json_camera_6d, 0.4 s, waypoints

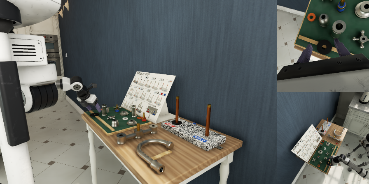R -276 109 1043, 25 69 68, 90 9 -43, 69. Base. Camera 372, -1 -98 -20
{"arm": {"position": [-0.276, 0.109, 1.043], "rotation": [0.353, -0.718, 0.600, 0.901, 0.087, -0.426], "gripper": 0.069}, "base": [0.000, 0.000, 0.000]}

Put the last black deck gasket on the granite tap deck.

{"arm": {"position": [-0.276, 0.133, 1.048], "rotation": [0.340, -0.721, 0.603, 0.907, 0.083, -0.412], "gripper": 0.069}, "base": [-0.001, 0.000, 0.000]}
